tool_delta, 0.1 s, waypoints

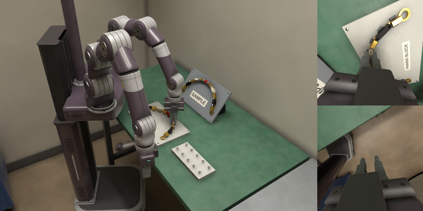R -45 801 686, 0 100 0, 26 0 -96, 26. L 79 860 1071, 0 100 1, -100 0 0, 10. Base. Camera 1753, 0 59 81, 100 -1 0

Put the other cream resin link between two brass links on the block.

R500500500500500500500 L500500506500501500490 B500500500
